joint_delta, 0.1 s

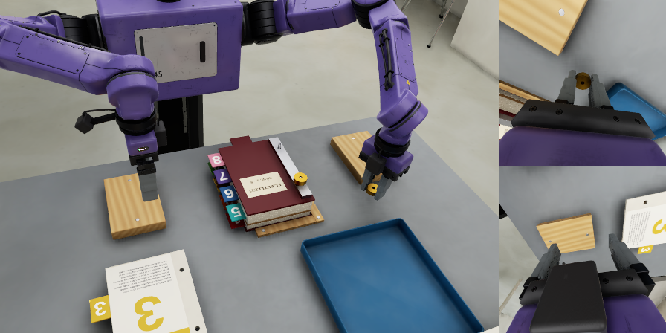R joints 128 39 64 105 -31 -100 -1, 470 -143 136, 0 0 -100, 100 -1 0, 94. L joints 126 48 41 86 -38 -88 -18, 557 344 46, -1 0 -100, 92 39 -1, 27. Torso joints 616. Base. Camera 1090 -183 726, -68 28 -68, 33 94 6

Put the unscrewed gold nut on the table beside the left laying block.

R500501500501500500500500 L451499513476467534398474 B500500500
